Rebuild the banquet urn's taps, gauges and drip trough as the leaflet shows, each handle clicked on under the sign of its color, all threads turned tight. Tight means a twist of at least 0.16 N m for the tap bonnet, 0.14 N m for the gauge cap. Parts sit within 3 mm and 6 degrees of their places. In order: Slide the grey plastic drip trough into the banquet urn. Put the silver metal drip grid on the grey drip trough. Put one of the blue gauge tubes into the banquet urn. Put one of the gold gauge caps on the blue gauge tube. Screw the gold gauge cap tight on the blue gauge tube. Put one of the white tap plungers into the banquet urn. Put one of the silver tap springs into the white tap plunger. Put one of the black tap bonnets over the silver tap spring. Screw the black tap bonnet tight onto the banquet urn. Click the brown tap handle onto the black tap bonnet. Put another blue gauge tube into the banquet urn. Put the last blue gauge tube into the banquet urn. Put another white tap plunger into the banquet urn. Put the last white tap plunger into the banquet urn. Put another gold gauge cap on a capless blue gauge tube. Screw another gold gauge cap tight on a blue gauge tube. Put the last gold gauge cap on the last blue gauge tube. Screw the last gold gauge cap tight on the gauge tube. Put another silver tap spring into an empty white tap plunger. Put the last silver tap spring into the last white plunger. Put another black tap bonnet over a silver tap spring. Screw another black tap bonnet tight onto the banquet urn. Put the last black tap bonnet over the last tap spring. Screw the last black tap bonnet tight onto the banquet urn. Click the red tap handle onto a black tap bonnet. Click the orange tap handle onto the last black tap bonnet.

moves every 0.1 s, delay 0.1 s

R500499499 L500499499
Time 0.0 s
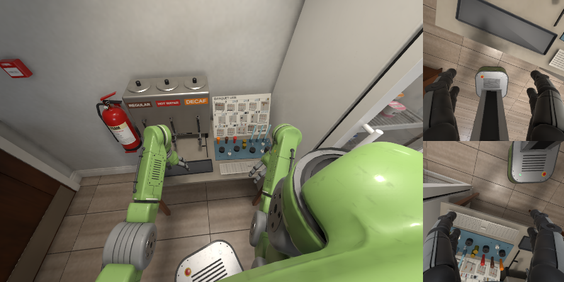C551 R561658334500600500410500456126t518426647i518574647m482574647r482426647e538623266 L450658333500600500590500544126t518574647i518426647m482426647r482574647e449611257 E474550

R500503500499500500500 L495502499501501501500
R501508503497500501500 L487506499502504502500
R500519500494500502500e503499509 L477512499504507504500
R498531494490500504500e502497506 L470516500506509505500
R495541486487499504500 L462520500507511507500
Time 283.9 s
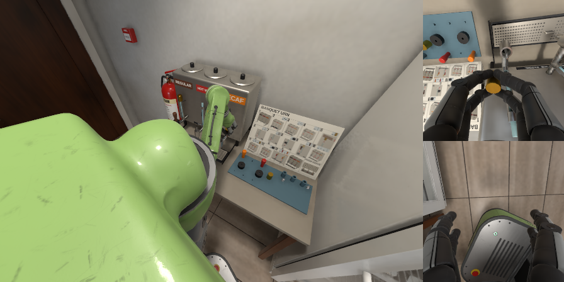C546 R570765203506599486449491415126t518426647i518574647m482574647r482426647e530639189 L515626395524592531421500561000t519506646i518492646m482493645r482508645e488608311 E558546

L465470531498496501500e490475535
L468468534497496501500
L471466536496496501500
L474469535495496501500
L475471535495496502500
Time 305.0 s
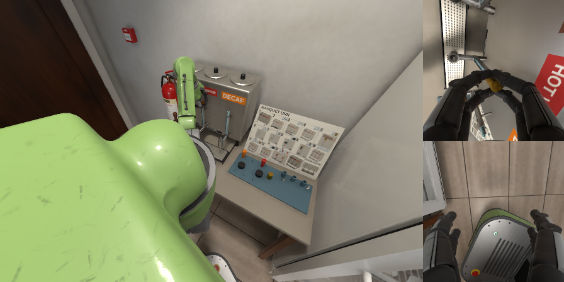C546 R570764203506599486449491415126t518426647i518574647m482574647r482426647e531638189 L483612429523590538536456582000t520504643i518490645m482493644r482508645e475597341 E558546

L501499500498489495500t498517504r500514503
L500499499491464484500t499507502i500496501r500509502
L500499497487451479500t499500500r500502500
L499498498486448478500t500497499
L500498498487448477500r500498499
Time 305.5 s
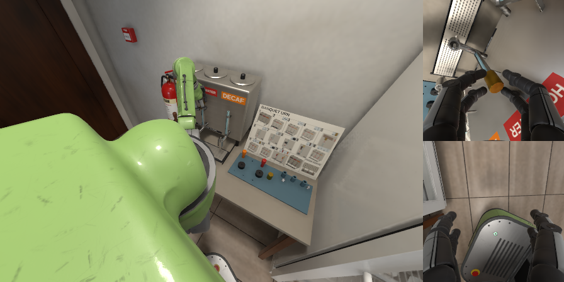C546 R570764203506599486449491415126t518426647i518574647m482574647r482426647e531638189 L483612429523589538490463592026t518522647i518480647m482480646r482522647e475596340 E558546

L500499499487448477500
L500499499486448477500r500499500
L499499499486449478500
L499499498486449478500
L500499498486448477500e500495496
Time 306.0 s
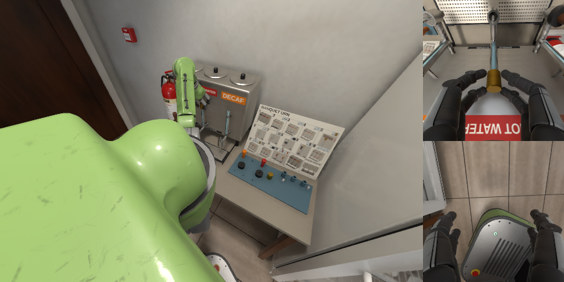C546 R570764203506599486449491415126t518426647i518574647m482574647r482426647e531638189 L483612430523589539411503546024t518520646i518480647m482480646r482520646e475592337 E558546

L500498498487448477500
L500498499487448478500
L500499499486449478500
L500499498486449477500
L499499498487449477500
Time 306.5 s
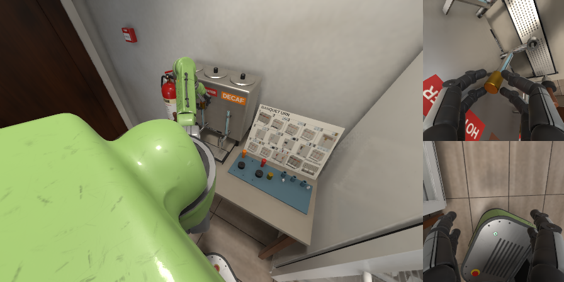C546 R570764203506599486449491415126t518426647i518574647m482574647r482426647e531638189 L483612430523589539421540454024t518520646i518480647m482480646r482520646e476588335 E558546

L499499499487448477500
L499499499486449478500e500493498
L500498498486449478500e500497500
L500499498487449478500e500500500
L500499499487448477500e500500500
